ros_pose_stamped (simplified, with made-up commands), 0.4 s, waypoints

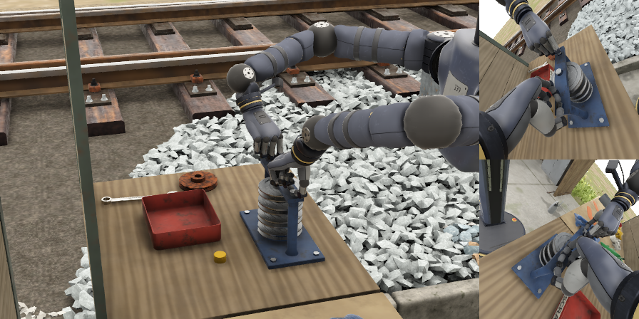R 532 -104 167, 0 0 -100, -49 87 0, 5, tips 18 32 107, 18 59 109, 7 44 65, -10 41 57, -22 40 52. L 499 81 167, 0 0 -100, -50 87 1, 4, tips 17 -32 107, 21 -59 108, 7 -44 64, -9 -41 57, -21 -40 52. Base. Camera 715 1505 929, -6 -90 -42, -100 7 -1
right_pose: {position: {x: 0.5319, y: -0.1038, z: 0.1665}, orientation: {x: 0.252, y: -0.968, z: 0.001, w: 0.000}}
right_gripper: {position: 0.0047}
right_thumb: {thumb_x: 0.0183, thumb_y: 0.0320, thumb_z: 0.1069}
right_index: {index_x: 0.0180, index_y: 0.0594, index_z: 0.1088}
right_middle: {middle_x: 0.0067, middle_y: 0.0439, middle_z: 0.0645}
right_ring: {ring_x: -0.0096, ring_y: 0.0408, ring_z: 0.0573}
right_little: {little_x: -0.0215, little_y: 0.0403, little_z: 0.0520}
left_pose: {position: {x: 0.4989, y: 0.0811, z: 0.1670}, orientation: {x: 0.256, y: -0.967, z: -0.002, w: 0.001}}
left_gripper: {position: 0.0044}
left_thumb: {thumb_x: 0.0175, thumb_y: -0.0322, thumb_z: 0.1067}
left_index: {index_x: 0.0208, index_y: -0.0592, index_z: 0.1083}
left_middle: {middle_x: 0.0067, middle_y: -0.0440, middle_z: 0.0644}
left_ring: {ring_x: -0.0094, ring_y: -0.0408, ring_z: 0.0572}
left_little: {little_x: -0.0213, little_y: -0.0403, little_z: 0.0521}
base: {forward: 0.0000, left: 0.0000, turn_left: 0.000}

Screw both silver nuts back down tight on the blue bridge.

right_pose: {position: {x: 0.5329, y: -0.1049, z: 0.1663}, orientation: {x: -0.001, y: -1.000, z: 0.002, w: 0.001}}
right_gripper: {position: 0.0000}
right_thumb: {thumb_x: 0.0180, thumb_y: 0.0417, thumb_z: 0.1006}
right_index: {index_x: 0.0212, index_y: 0.0466, index_z: 0.1019}
right_middle: {middle_x: 0.0067, middle_y: 0.0449, middle_z: 0.0633}
right_ring: {ring_x: -0.0106, ring_y: 0.0420, ring_z: 0.0561}
right_little: {little_x: -0.0212, little_y: 0.0406, little_z: 0.0517}
left_pose: {position: {x: 0.4996, y: 0.0796, z: 0.1668}, orientation: {x: -0.001, y: -1.000, z: 0.002, w: 0.000}}
left_gripper: {position: 0.0000}
left_thumb: {thumb_x: 0.0186, thumb_y: -0.0412, thumb_z: 0.1010}
left_index: {index_x: 0.0209, index_y: -0.0475, index_z: 0.1014}
left_middle: {middle_x: 0.0067, middle_y: -0.0450, middle_z: 0.0630}
left_ring: {ring_x: -0.0100, ring_y: -0.0433, ring_z: 0.0557}
left_little: {little_x: -0.0215, little_y: -0.0419, little_z: 0.0505}
